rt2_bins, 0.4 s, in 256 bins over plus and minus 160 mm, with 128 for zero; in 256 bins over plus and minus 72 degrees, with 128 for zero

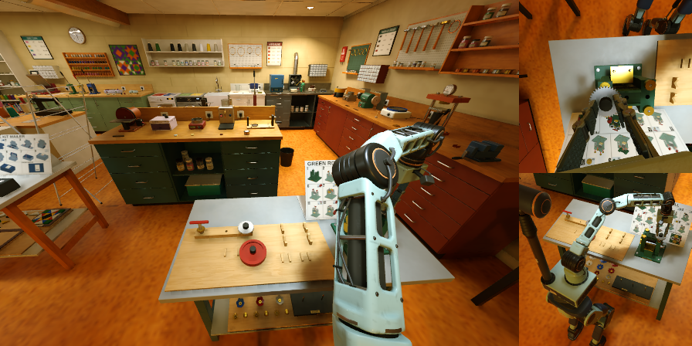R 560 -313 214, 1 -1 -100, -36 93 -1, 36. Base. Camera 9 143 677, 84 8 -54, 9 -100 0

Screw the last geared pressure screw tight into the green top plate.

0 127 136 147 128 128 132 189 128 128 128
